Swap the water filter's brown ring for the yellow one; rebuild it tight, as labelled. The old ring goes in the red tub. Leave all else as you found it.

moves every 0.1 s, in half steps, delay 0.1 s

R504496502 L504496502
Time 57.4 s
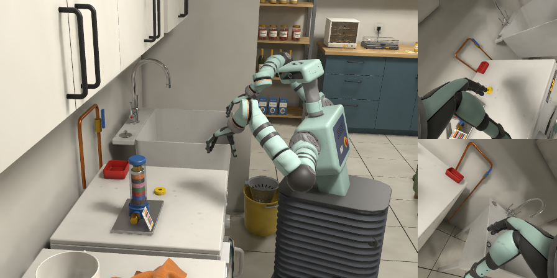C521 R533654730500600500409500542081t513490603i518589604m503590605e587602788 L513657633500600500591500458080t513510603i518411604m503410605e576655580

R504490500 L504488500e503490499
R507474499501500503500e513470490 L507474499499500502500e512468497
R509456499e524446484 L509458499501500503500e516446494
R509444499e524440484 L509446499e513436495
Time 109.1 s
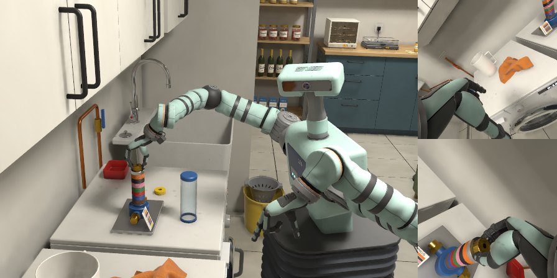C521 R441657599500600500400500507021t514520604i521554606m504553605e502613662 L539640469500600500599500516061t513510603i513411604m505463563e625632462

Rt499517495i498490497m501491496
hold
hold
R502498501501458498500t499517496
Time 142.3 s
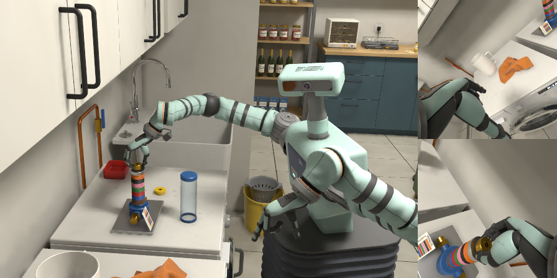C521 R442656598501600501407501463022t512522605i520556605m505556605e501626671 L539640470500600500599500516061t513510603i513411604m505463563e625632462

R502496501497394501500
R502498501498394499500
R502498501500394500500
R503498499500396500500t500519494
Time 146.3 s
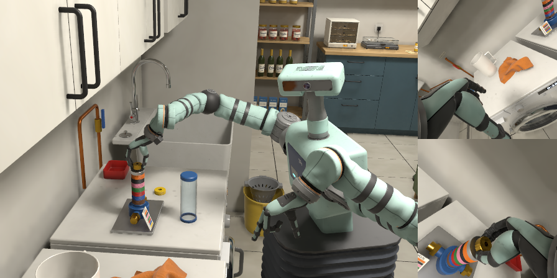C521 R442656598501600500401501512021t512523604i520557605m505555605e500618662 L539639470500600500599500516061t513510603i513411604m505463563e625632462

R503496499498394499500
R503496499499394502500
R503496497499394502500
R503496497500394500500
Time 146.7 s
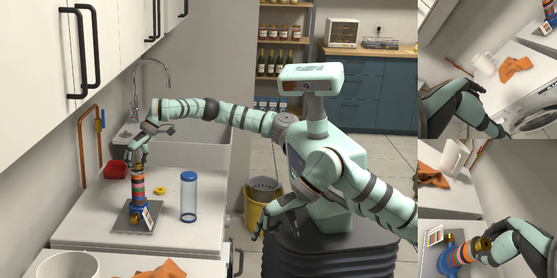C521 R441656598501600500423501437021t512522604i520557605m505555605e501629672 L539639470500600500599500516061t513510603i513411604m505463563e625632462

R505498498500394500500
R505498498500396500500
R505498498501400498500
R507494499500424500500
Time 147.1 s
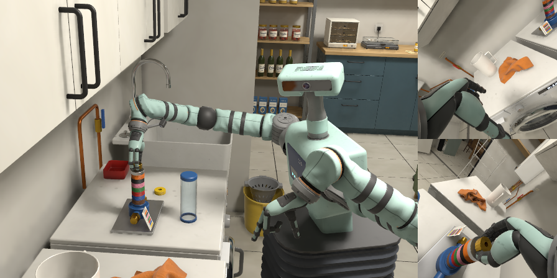C521 R441656598500600500500500400021t512522604i520556605m505555605e497633655 L539639470500600500599500516061t513510603i513411604m505463563e625632462

R509488499502462501500
R509488499
R508490501t504520494i499491498m500493497
hold
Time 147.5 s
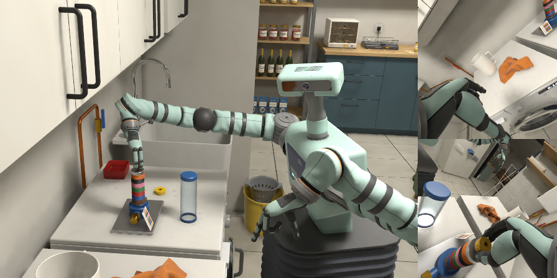C521 R442655597501600500526500403021t512522604i520556605m505555605e497630648 L539640469500600500599500516061t513510603i513411604m505463563e625632462

hold
hold
hold
R504488502500506500500
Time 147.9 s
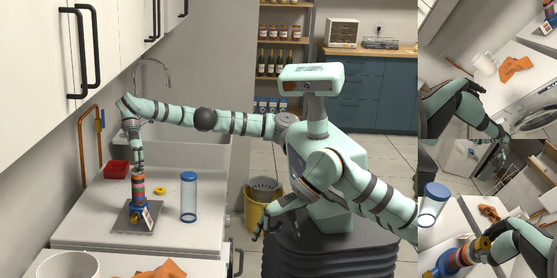C521 R442655598501600500526500403021t514523604i521557606m505555605e497630648 L539640469500600500599500516061t513510603i513411604m505463563e625632462

R504478506499514502500
R501470518499530502500
R496468535500546500500
R490474561500562500500
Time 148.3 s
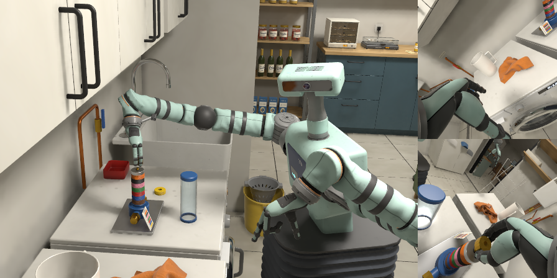C521 R441650600500600501509501400021t514523604i521557606m505555605e497629657 L539640469500600500599500516061t513510603i513411604m505463563e625632462

R484488580498572499500t501518494i498489497
R484504584498574499500
R486522581500568500500
R487546566500554500500
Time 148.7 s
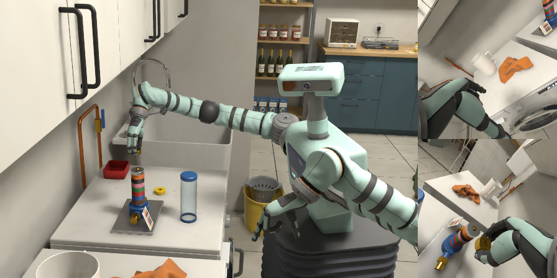C521 R438649614501600500463500407021t514523604i520557606m505555605e501631674 L539639470500600500599500516061t513510603i513411604m505463563e625632462

R491566553500544500500e525522554
R492580544500538500500
R493588543499536502500
R493588543499534502500
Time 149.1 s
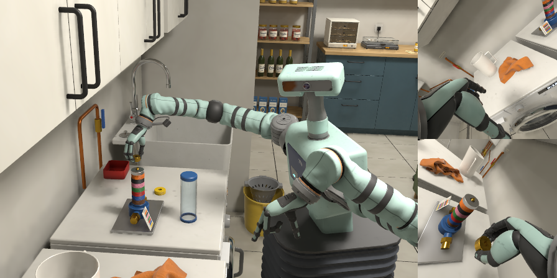C521 R436664626501600500432501427021t513523604i520557606m505555605e507635687 L539640469500600500599500516061t513510603i513411604m505463563e625632462

R494586541500532500500
R494584534500530500500
R497584529500526500500
R499578519500516500500
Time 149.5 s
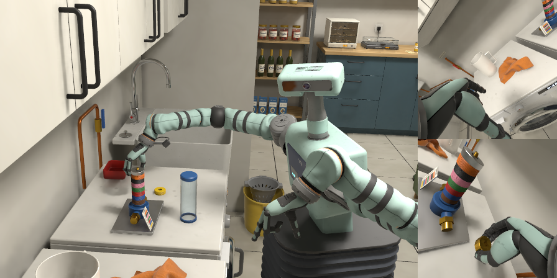C521 R433686636500600500414500449021t513523604i520557606m505555605e512645694 L539639470500600500599500516061t513510603i513411604m505463563e625632462

R501568509
R502556505500502500500
R503542503
R502526501
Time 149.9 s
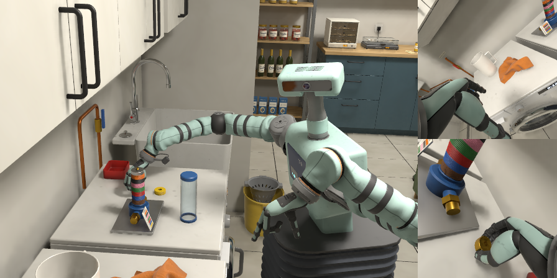C521 R433700638501600500412501453021t513523604i520557606m505555605e512650693 L539640470500600500599500516061t513510603i513411604m505463563e625632462

R502512501
R502502501
hold
hold
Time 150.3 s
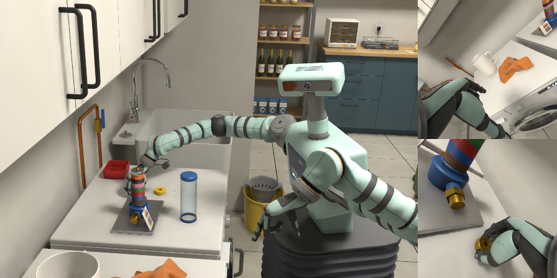C521 R433703637500600499412500453021t513523604i520557605m505555605e512652693 L539639470500600500599500516061t513510603i513411604m505463563e625632462

Rt501514496i499492498m500495498
R502500501t500505499i500497499m500498499
R502498501t500499500i500501500m500501500
R502496501t500499500i500502500m500501500
R504488502t500498500i500502500m500502500
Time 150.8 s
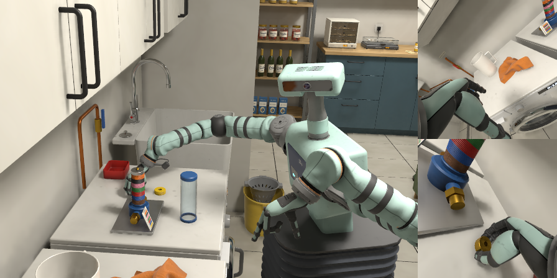C521 R433703637501600500412500453023t513521604i520558605m505556605e512652693 L539640469500600500599500516061t513510603i513411604m505463563e625632462

R504476502t500498500i500503500m500502500
R501456503t500495500i500505500m500505500
R502442501t500498500i500502500m500503500
R503426493500502500500t500493500i500506500m500507500
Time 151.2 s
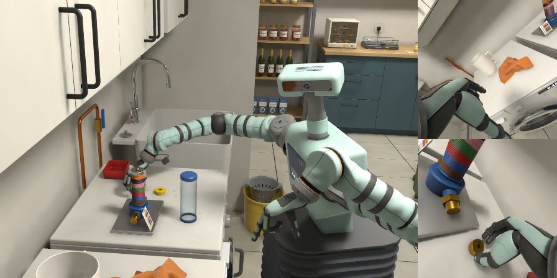C521 R433695637500600500412500453032t513517605i520563606m505561605e512648694 L539639470500600500599500516061t513510603i513411604m505463563e625632462

R506416485t500489500i500510500m500511500
R508410475500504500500t500486500i500512500m500514500
R509406467500506500500t500490500e486452481
R509404463500506500500
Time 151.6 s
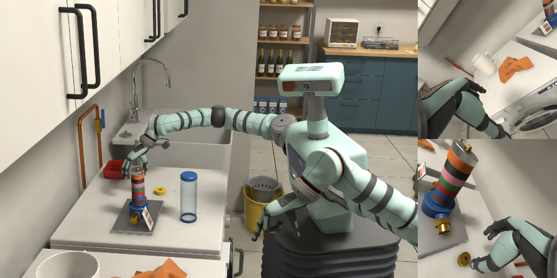C521 R434676632500600500410500456056t513505605i520574606m505574605e510639692 L539639470500600500599500516061t513510603i513411604m505463563e625632462

R510402461500506500500
R511406459500506500500
R511412459500506500500
R512426455500506500500
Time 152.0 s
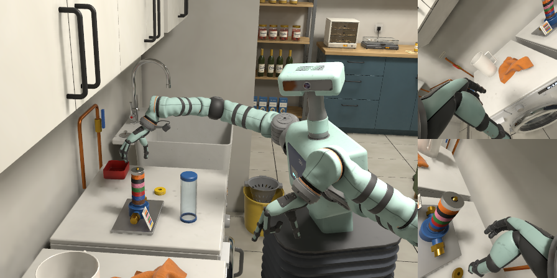C521 R436658624500600500408500460060t513503605i520575606m505576605e508631687 L539640469500600500599500516061t513510603i513411604m505463563e625632462

R514446445500508500500
R516470435500510500500
R517490429499510502500
R516498431497510501500
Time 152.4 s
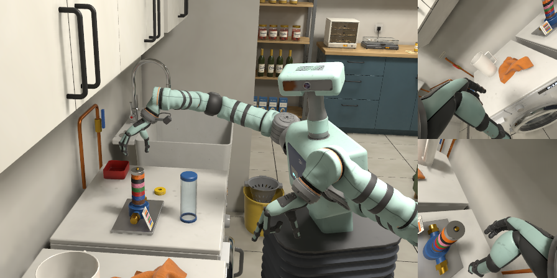C521 R439649611500600500406501466060t513503605i520575606m505576605e504624678 L539640469500600500599500516061t513510603i513411604m505463563e625632462

R517500440498510499500
R513502458500508500500
R507502477
R503500493
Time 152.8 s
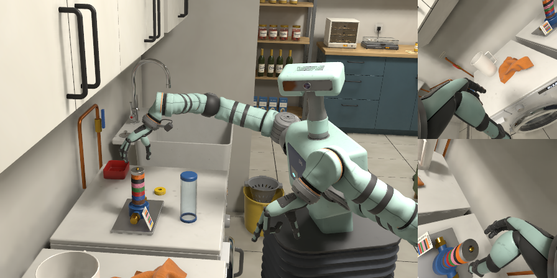C521 R441650598500600500404500472060t513503605i520575606m505576605e501622668 L539640469500600500599500516061t513510603i513411604m505463563e625632462

hold
R503498503
hold
hold
R502502501t500502500i500498500m500497500
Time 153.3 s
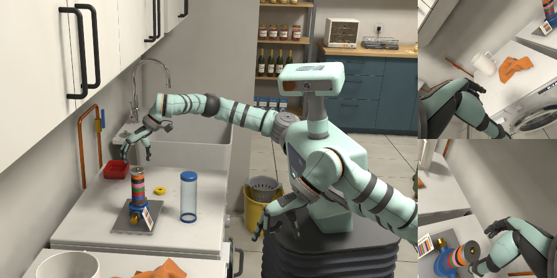C521 R441650598500600500404500472060t513503605i520575606m505576605e501622668 L539640469500600500599500516061t513510603i513411604m505463563e625632462

R501510503t500503500i499499500m500498500
R503522503t500509500i499497500m500496500
R503530503t500501500i499500500m500499500
R501532503t500507500i500496500m500496500
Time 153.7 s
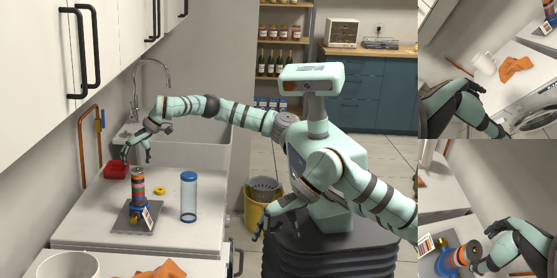C521 R441653598500600500404500472055t513506605i520574606m505573605e500624669 L539640469500600500599500516061t513510603i513411604m505463563e625632462

R502530501t500497500i501500500m500501500
R502520501m500501500
R503510503t500496500i500501500
R503504503
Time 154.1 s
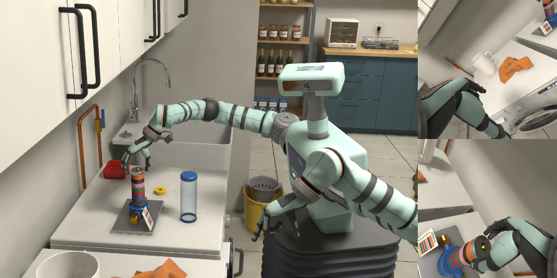C521 R441660598500600500404500472053t513507605i520573606m505573605e500628669 L539640469500600500599500516061t513510603i513411604m505463563e625632462

hold
hold
Rt500502500i500498500m500497500
Rt500504500i500496500m500495500
Rt500504500i500496500m500495500
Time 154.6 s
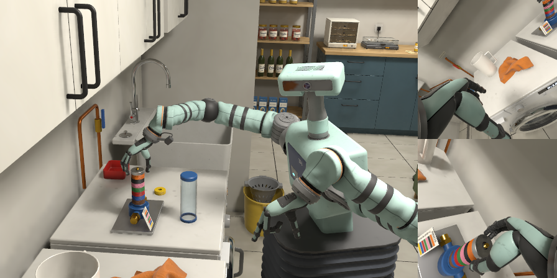C521 R441661598500600500404500472051t513507605i520571606m505570605e500628669 L539640469500600500599500516061t513510603i513411604m505463563e625632462

Rt500504500i500496500m500495500
Rt500504500i500496500m500495500
Rt500504500i500495500m500495500
Rt500504500i500495500m500495500
